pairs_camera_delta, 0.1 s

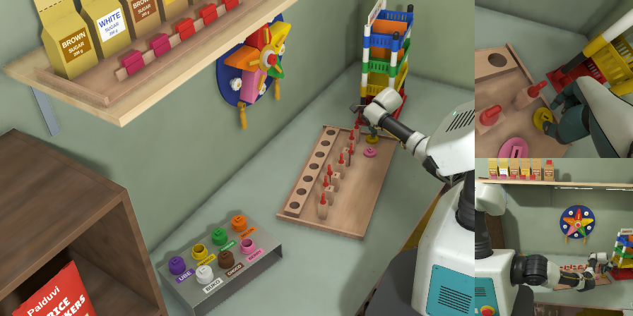R 478 -98 1889, 11 76 64, -4 -64 77, 11, tips 15 28 124, 16 66 125, 6 43 74, -10 40 66, -21 39 60. Base. Camera 1250, -10 -76 -65

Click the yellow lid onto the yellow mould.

position x=+5 y=+11 z=+9 rotation rx=+0.0 ry=-0.2 rz=+0.3 grip=-1 thumb thumb_x=+0 thumb_y=+0 thumb_z=+0 index index_x=+0 index_y=-1 index_z=+0 middle middle_x=+0 middle_y=+0 middle_z=+0 ring ring_x=+0 ring_y=+0 ring_z=-1 little little_x=+0 little_y=+0 little_z=+0 | base forward=+0 left=+0 turn_left=+0.0
